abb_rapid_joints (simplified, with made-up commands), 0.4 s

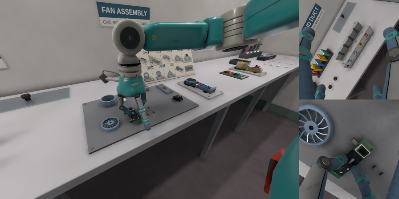R joints 56 48 -63 110 -111 89 -13, 407 -192 24, 1 1 -100, -13 -99 -1, 13, tips 0 -13 125, 96 0 108, 0 13 125, -95 0 110. L joints 11 64 62 144 -70 105 -65, 268 373 369, 69 -37 -62, -46 -89 1, 126, tips 0 73 123, 73 0 123, 0 -73 123, -73 0 123. Torso joints 438. Base. Head -38 32. Camera 147 -55 247, 67 -53 -52, -62 -79 0
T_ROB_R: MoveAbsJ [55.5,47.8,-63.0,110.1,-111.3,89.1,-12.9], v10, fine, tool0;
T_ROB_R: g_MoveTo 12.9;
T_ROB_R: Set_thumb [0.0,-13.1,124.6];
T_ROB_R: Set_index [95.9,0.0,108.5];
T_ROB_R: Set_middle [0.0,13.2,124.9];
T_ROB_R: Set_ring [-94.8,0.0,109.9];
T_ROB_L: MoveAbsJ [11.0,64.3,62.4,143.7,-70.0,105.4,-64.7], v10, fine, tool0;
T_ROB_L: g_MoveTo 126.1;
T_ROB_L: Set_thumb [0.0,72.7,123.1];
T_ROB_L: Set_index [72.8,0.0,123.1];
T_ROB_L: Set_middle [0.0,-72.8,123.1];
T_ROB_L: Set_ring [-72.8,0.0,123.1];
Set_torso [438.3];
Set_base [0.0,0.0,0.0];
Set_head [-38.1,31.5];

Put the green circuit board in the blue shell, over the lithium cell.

T_ROB_R: MoveAbsJ [55.7,48.2,-62.7,110.6,-110.8,89.4,-12.8], v10, fine, tool0;
T_ROB_R: g_MoveTo 0.0;
T_ROB_R: Set_thumb [0.0,-4.1,118.6];
T_ROB_R: Set_index [89.6,0.0,113.7];
T_ROB_R: Set_middle [0.0,0.2,115.9];
T_ROB_R: Set_ring [-87.4,0.0,116.0];
Set_base [-0.1,0.0,0.0];
